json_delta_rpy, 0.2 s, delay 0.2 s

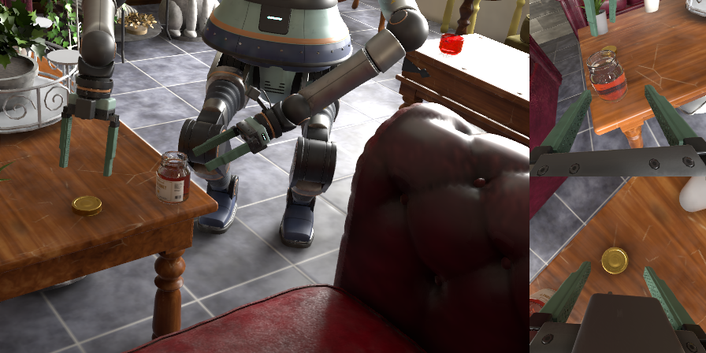R 642 -287 94, 27 -2 -96, -8 -100 -1, 80. L 495 -80 75, 49 -77 -41, -86 -49 -13, 80. Camera 1834 163 779, -88 -7 -47, -14 98 11

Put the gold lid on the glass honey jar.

{"right": {"position": {"x": 1.3, "y": 0.1, "z": -4.3}, "rotation": {"roll": -0.2, "pitch": -0.6, "yaw": -0.3}}, "left": {"position": {"x": 0.7, "y": 0.0, "z": -2.8}, "rotation": {"roll": -1.2, "pitch": 0.5, "yaw": 1.9}}}
